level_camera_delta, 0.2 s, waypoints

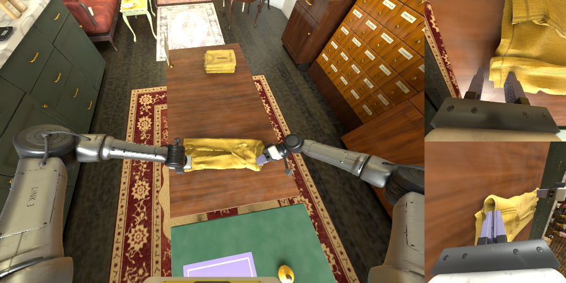R 232 668 218, -72 65 -24, -61 -76 -21, 2. L -140 679 197, 0 100 8, 100 0 1, 40. Base. Head 0 64. Camera 695, 0 90 44, 100 0 0

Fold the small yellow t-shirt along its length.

R500500500500499500498 L512502500499499501460 B500500500 E496499
